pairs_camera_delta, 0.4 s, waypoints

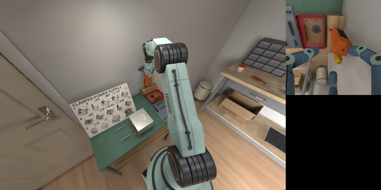R 52 -186 862, 5 52 85, -12 -84 52, 64, tips 0 -40 147, 35 20 147, -35 19 146. Base. Camera 769, 0 -68 -73

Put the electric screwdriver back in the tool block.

position x=+5 y=+1 z=-11 rotation rx=-0.2 ry=+0.0 rz=+0.0 grip=+1 index index_x=+0 index_y=+0 index_z=+0 middle middle_x=+0 middle_y=+0 middle_z=+0
